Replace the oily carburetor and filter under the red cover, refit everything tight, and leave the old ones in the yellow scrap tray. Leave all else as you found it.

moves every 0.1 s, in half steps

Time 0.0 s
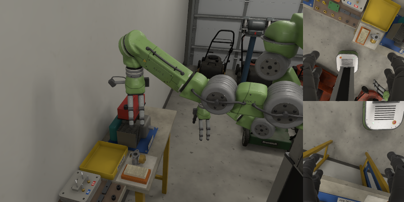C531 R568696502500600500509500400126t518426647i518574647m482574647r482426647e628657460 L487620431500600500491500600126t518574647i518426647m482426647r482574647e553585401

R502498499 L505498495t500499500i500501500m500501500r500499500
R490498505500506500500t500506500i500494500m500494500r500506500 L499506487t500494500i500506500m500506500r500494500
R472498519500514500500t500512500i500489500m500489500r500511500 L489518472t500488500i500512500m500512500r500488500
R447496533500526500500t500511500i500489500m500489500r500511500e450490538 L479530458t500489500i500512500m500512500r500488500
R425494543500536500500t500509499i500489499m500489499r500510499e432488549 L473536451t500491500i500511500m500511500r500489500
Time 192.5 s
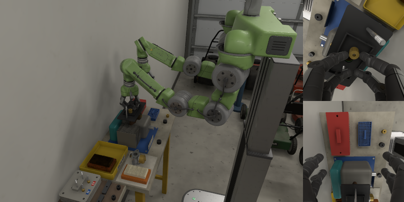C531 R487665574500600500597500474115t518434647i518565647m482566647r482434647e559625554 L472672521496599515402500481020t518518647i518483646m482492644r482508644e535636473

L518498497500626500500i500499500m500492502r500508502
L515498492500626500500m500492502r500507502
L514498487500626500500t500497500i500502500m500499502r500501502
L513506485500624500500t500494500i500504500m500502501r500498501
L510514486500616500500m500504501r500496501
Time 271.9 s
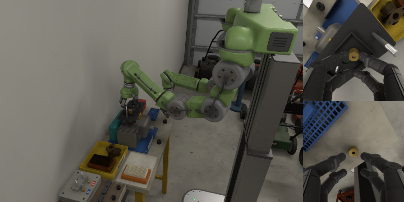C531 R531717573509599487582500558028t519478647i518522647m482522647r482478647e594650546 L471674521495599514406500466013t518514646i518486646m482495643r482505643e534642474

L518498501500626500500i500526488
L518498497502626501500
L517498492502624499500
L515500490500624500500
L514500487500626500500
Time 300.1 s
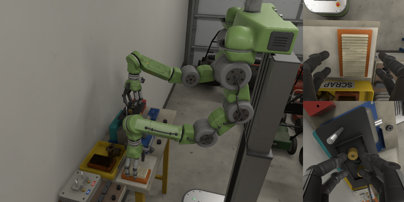C531 R474672527492599487586500449023t518481647i518520647m482518646r482482646e553633540 L483712449500600500473500404095t519556647i518445647m482445647r482555647e560658447

R516496496500374500500r500499501
R518498501500374500500
R518502503500376500500t501505500i500495500m500495500r500503500
R517510507500374500500t501506500r500505500
R515514506500392500500t500506500i500495500m500494500r500506500
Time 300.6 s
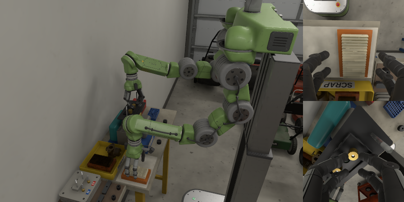C531 R478672527509599488583500555017t519484647i518517647m482516647r482483647e549622539 L483712449500600500473500404095t519556647i518445647m482445647r482555647e560658447

R511510505498438499500t500500499i500499500m500495500r500505500
R503502503500498500500t500504498i500495498m500496498r500504498
R497500497500562500500t500511495i500485494m500487494r500512494
R491500495500606500500t500518493i500476489m500480489r500520490 Le498492499
R488500497499624502500t500519491i500474487m500480489r500520489
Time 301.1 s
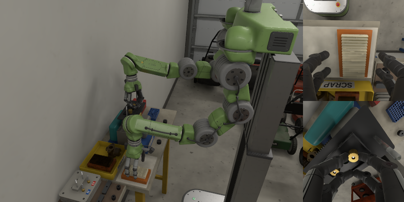C531 R478674527508599486589499545013t518486646i518515646m482505643r482494643e550624540 L483712449500600500473500404095t519556647i518445647m482445647r482555647e560658447

R488498499499626502500t500519491i500474487r500517491
R489498503500626500500
R488498505500626500500r500516492
R489498509500626500500
R492498512500626500500
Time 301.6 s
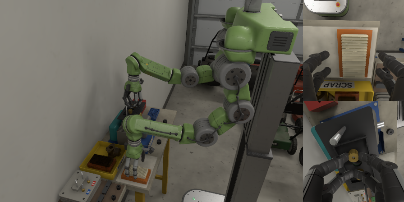C531 R474674527492599487585500448012t518486646i518515646m482505643r482494643e553636540 L483712449500600500473500404095t519556647i518445647m482445647r482555647e560657447

R494498513500626500500
R499498512500606500500t500512495i500484493m500490495r500510495
R502498509500560500500t500502499i500497499m500498499r500502499
R504496501500502500500t500499500i500501500m500501500r500499500
R506488493500440500500t500499500i500501500m500501500r500499500
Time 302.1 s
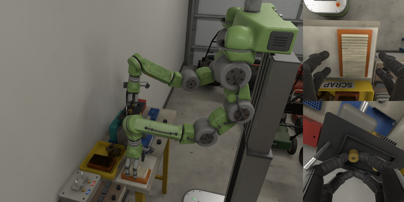C531 R472674530485599497521500402015t518485646i518516646m482506643r482493643e554640538 L483712449500600500473500404095t519556647i518445647m482445647r482555647e560657448

R510482488500396500500t500498500i500502500m500502500r500498500
R512486489500376500500t500498500i500502500m500502500r500498500
R515494490500374500500t500497500i500503500m500503500r500497500
R516500494500374500500t500498500i500501500m500507502r500494502
R518500497500374500500m500508502r500493502
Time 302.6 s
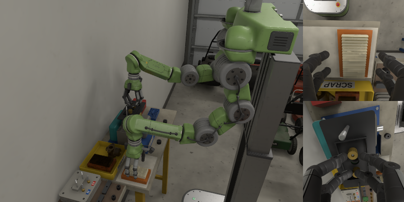C531 R475672527495599485595500470022t518481647i518519647m482510644r482489644e552632540 L483712449500600500473500404095t519556647i518445647m482445647r482555647e560657447

R516498501500374500500m500508502r500493502
R518500503500376500500t500505500i500496500m500499502r500501502
R517508507500374500500i500495500m500498501r500502501
R515514506500392500500t500505500i500495500r500503501
R511510505500438500500t500501500i500499500r500501500
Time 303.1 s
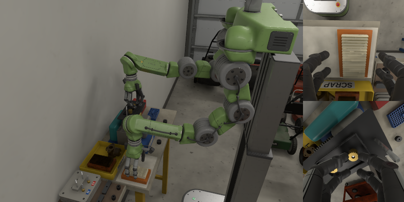C531 R479673528511599489572499570017t518484647i518516647m482514646r482486646e549621539 L483712449500600500473500404095t519556647i518445647m482445647r482555647e560657447

R504504501500498500500t500507497i500491496m500492497r500508497
R497500497500562500500t500514494i500481492m500483492r500517492
R491500493500606500500t500513495i500483493m500485494r500515494e509536507
R488498497499624502500t500509496i500488495m500495498r500505498
R488498499499626502500t500511495i500485494m500493497r500507497
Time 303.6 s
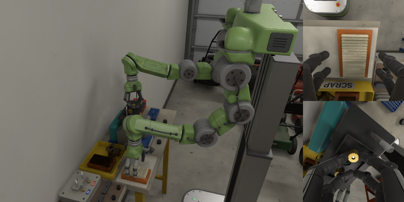C531 R477674527506599486594499534014t518485647i518515646m482506643r482494644e550627540 L483712449500600500473500404095t519556647i518445647m482445647r482555647e560658447

R489498503500626500500t500513494i500482492m500490495r500510495
R488498505500626500500t500515494i500480491m500488494r500512494
R489500509500626500500t500517492i500478489m500486492r500514492
R492498512500626500500t501518491i500475488m500484491r500516491
R494498513500624500500
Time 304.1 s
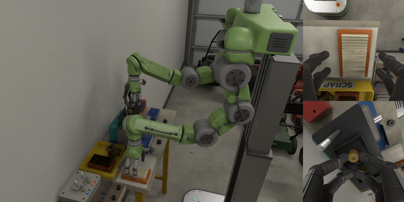C531 R473674528488599490563500423013t518486646i518515646m482506643r482495643e553638539 L483712449500600500473500404095t519556647i518445647m482445647r482555647e560658447

R497498512500606500500t500511496i500485494m500490496r500510496
R502498509500562500500t499502499i500497499m500498499r500502499
R504494501500504500500t499499500i500501500m500501500r500499500
R506488493500438500500t500498500i500501500m500501500r500499500
R510484488500394500500t500498500i500502500m500502500r500498500
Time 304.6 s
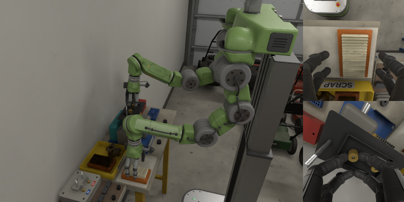C531 R472673529486599494537500407017t518483647i518517646m482507643r482493644e553639539 L483712449500600500473500404095t519556647i518445647m482445647r482555647e560658448

R512488489500378500500t500498500i500502500m500502500r500498500
R515496492500376500500i500502500m500504500r500496500e494458507 Le498502499
R516498494500374500500i500501500m500507502r500492502
R518498497500374500500t501499500m500508502r500492502
R519498499498374499500m500507502r500493502
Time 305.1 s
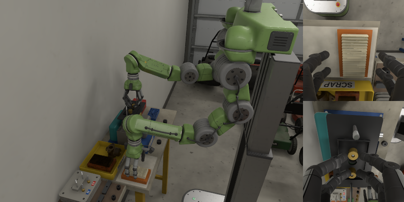C531 R476672527499599485600500492021t518481647i518519646m482514645r482486645e551629540 L483712449500600500473500404095t519556647i518445647m482445647r482555647e560658448

R518500503498374499500t501505500i500496500m500499502r500502501
R517508507500374500500t500505500m500498501r500503501
R515514506499394502500t500505500i500495500m500496501
R511510505500438500500t500501500i500499500m500498500r500501500
R504504501500498500500t500507497i500491497m500492497r500508497
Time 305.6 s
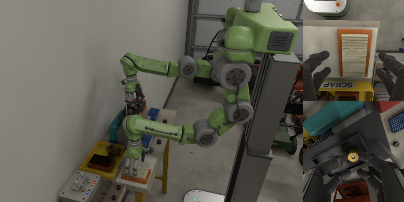C531 R479674528512599490566500575017t519484647i518517647m482514647r482487647e549620539 L483712449500600500473500404095t519556647i518445647m482445647r482555647e560658447

R497500497500562500500t500514494i500481492m500483492r500517492
R491500495499606502500t500516493i500479490m500482491r500518491
R488498497499624502500t500511495i500484493m500492496r500507496
R488498499500624500500t500513495i500482493m500491496r500509496
R487498502500626500500t500515493i500480491m500489494r500511494 Le498492499
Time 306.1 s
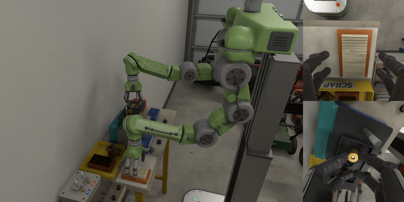C531 R477674527502599485599500512014t518485646i518515646m482506643r482494643e551630540 L483712449500600500473500404095t519556647i518445647m482445647r482555647e560658447

R488498507500626500500t500517492i500478490m500486493r500514493
R489498509500626500500t500518492i500475488m500484492r500516492
R492498512500624500500
R494498513500626500500
R498498514500608500500t501511495i500485493m500490495r500510495
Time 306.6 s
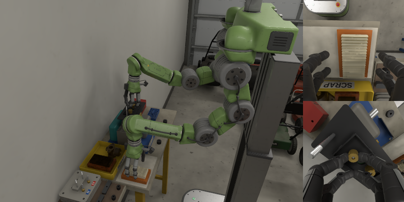C531 R473674528487599492555500416013t518486646i518515646m482505643r482495643e553639539 L483712449500600500473500404095t519556647i518445647m482445647r482555647e560657447

R500498508500562500500t500502499i500497499m500498499r500502499
Rt500499500i500501500m500501500r500499500
R504498501t500498500i500501500m500501500r500499500
Rt500498500i500501500m500502500r500498500
Rt500498500i500502500m500502500r500498500
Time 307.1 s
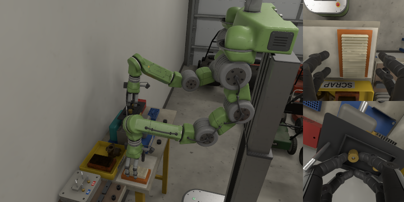C531 R472674530485599497519500402019t518483646i518517646m482508644r482492643e553640538 L483712449500600500473500404095t519556647i518445647m482445647r482555647e560657448

Rt500498500i500502500m500502500r500498500
R502496499500482500500t500499500
R504488493500436500500m500506501r500494501
R509484490500394500500m500508502r500492502
R513488489500376500500m500508502r500492502
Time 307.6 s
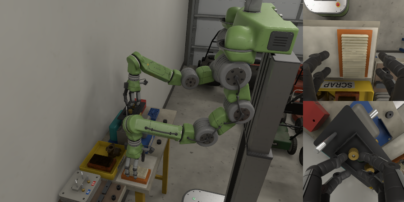C531 R473672528488599490565500424022t518481647i518519646m482515645r482485645e553637539 L483712449500600500473500404095t519556647i518445647m482445647r482555647e560657447

R515494490500376500500m500505502r500495502
R517498492498374499500m500503501r500497501
R518498497498374499500r500498501
R516498501500374500500
R518502503499374502500t501504500i500496500m500496500r500503500
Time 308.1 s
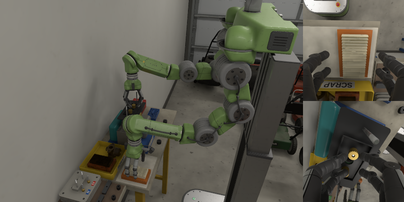C531 R477672527503599485599499514022t518481647i518519646m482519646r482481646e550627540 L483712449500600500473500404095t519556647i518445647m482445647r482555647e560657447

R517510505500376500500t501505500i500495500r500504500
R514514508500394500500t500505500r500505500
R511508505500438500500t500499500i500501500m500496500r500504500
R504502501499498502500t500501499i500499499m500498500r500502500
R497500497499562502500t500508497i500490496m500492497r500507497e505516504
